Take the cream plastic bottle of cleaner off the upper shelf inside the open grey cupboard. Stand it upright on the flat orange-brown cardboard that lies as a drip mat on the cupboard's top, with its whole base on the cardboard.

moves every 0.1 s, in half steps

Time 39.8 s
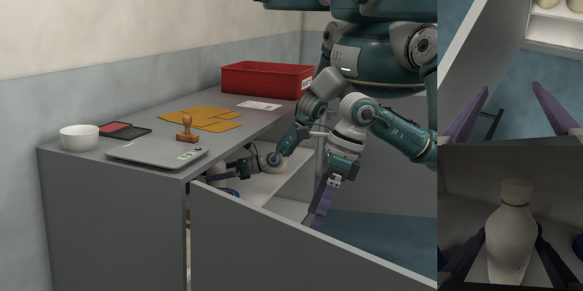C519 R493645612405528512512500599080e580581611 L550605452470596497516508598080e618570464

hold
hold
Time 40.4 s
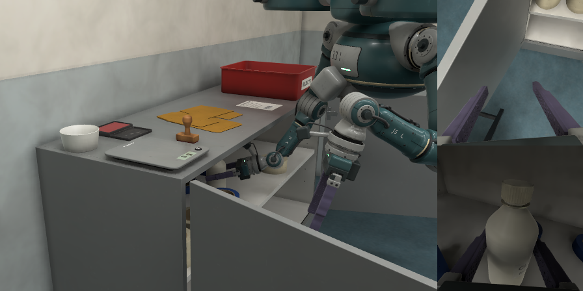C519 R493645612405528512512500599066e580581611 L550605452470595497516508598080e618570464

hold
hold
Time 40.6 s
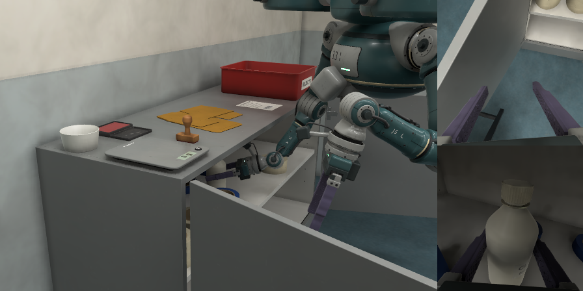C519 R493645612405528512512500599066e580581611 L550605452470595497516508598080e618570464

R500500500500500500493
R500500500500500500504
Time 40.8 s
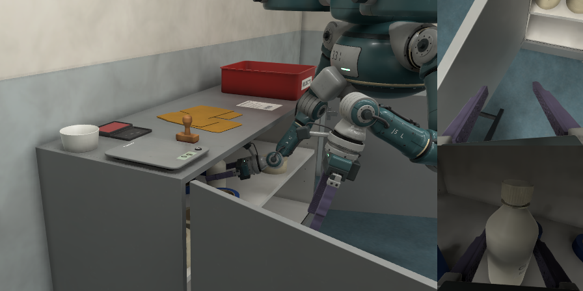C519 R493645612405528512512500599066e580581611 L550605452470595497516508598080e618570464

hold
hold
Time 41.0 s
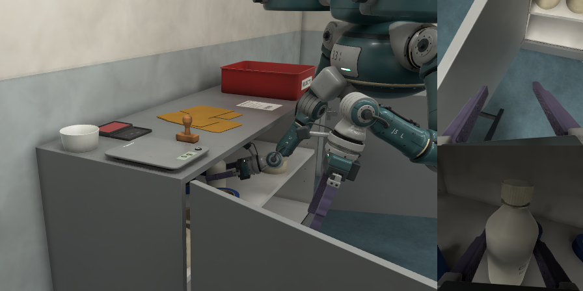C519 R493645612405528512512500599066e580581611 L550605452470596497516508598080e618570464

hold
hold
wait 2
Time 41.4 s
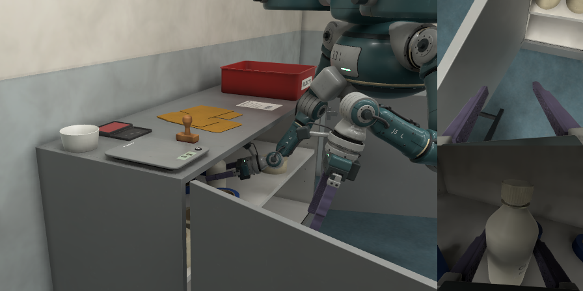C519 R493645612405528512512500599066e580581611 L550605452470596497516508598080e618570464

R507490499
R520478498500498500500
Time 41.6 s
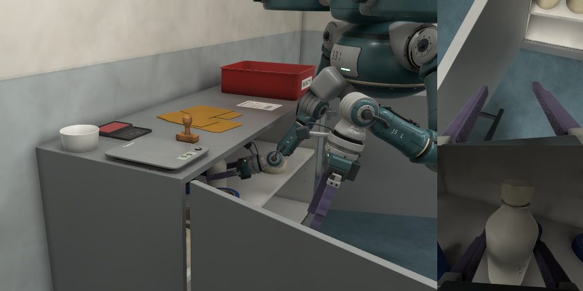C519 R494644612405529512512500599066e582582612 L550605452470596497516508598080e618570464

R550474495499488501500
R577480486500476503500
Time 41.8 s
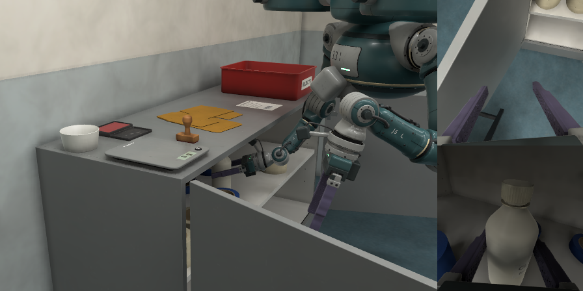C519 R500642611405529507507500600066e588581617 L550605452470596497516507598080e618570464

R591490465501466501500
R589494443501462501500
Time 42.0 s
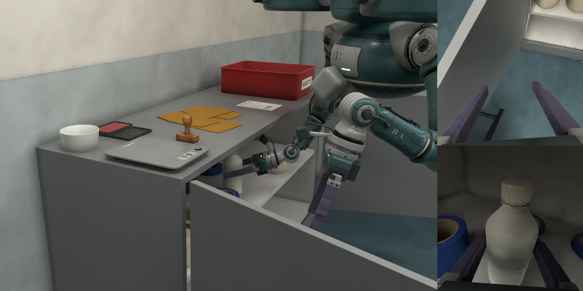C519 R510641607404529495495499600066e595579623 L551605452471596498516507598080e618570464

R579494424499462501500
R571494412499462501500
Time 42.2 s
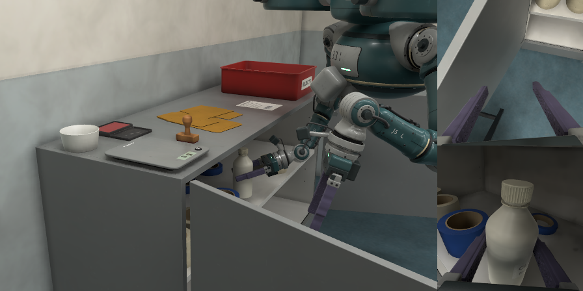C519 R518640600406529483482500598066e598577627 L550605452471596497516507598080e618570464

R563488406499464501500
R558480403500462500500
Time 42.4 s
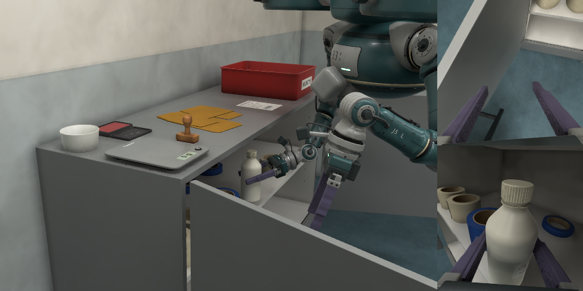C519 R523640592408528474473500596066e600576628 L550605452471596497516508598080e618570464

R552472403500460500500e515488516
R546464403501460501500e508488517
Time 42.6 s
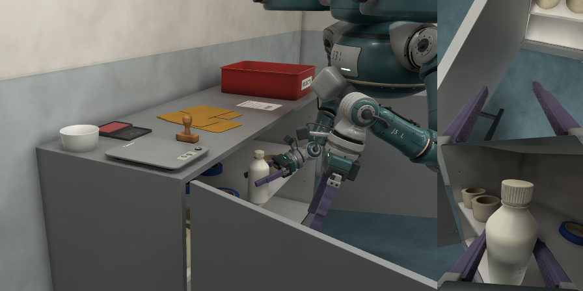C519 R528637583412529462460500592066e602575630 L550605452470596497516508598080e618570464

R540452405499460501500e501486521
R538442408499460501500
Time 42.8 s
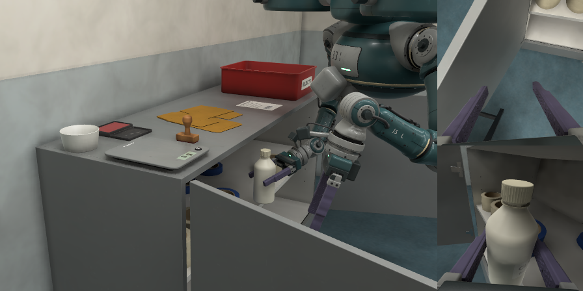C519 R533633573418529450448500586066e603573632 L550605452471596497516508598080e618570464

R530434415499460501500
R529428419501460501500
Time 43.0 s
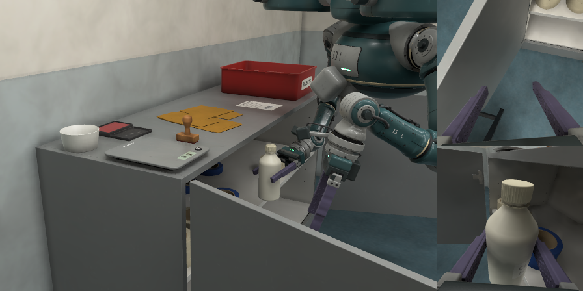C519 R536626564426529440437500578066e603571635 L550605452471596497516508598080e618570464

R523422424500460500500
R520416427499460501500
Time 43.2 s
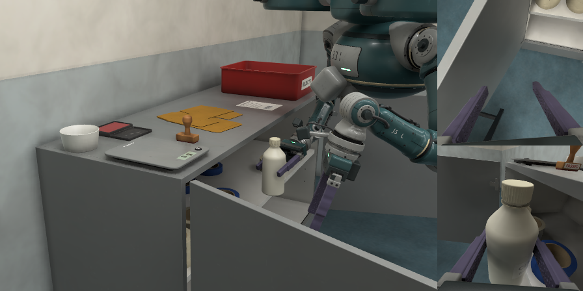C519 R540617555437529428425500566066e602569637 L550605452470596497516508598080e618570464

R514410433499460501500
R508408438499462501500
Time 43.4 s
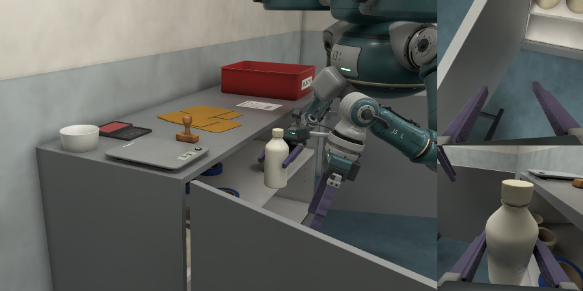C519 R541608548448529420416500554066e602569638 L550605452470595497516508598080e618570464

R505404446499464501500e485506495
R499402455499466501500e462506497
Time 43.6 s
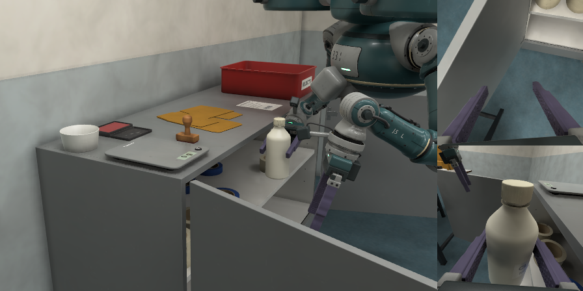C519 R542598543458529414410500543066e601569637 L550605452470596497516508598080e618570464

R490400463499468501500
R483398472499470501500
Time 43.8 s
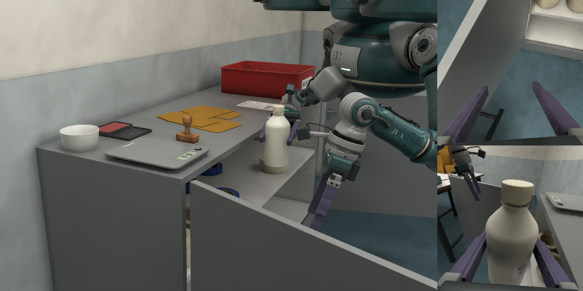C519 R541588539468529410406500533066e596570637 L550605452470595497516508598080e618570464

R471402486499476501500
R459406503500482500500
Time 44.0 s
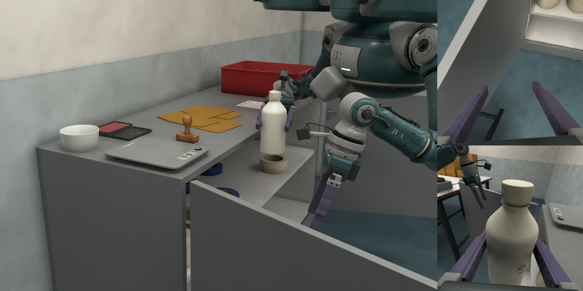C519 R538581538474529408404500527066e587569638 L550605452470595497516508598080e618570464

R447418522500490500500
R436432540499498501500
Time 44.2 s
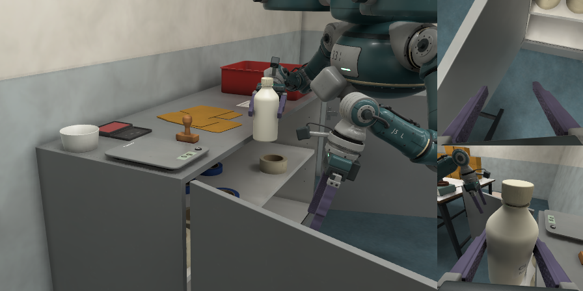C519 R532570541479529407402500522066e579565640 L550605452470595497516508598080e618570464

R429450555499506501500
R424462565499512501500
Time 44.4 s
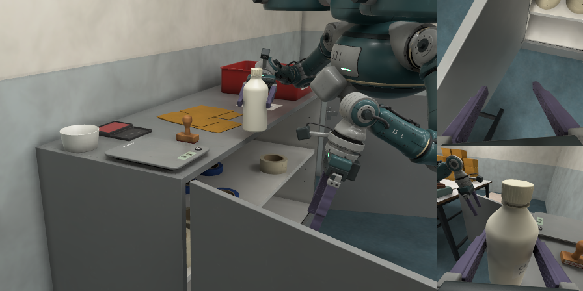C519 R524566547477529407403500524066e576561642 L550605452470595497516507598080e618570464

R424474571500516500500
R425482575500520500500
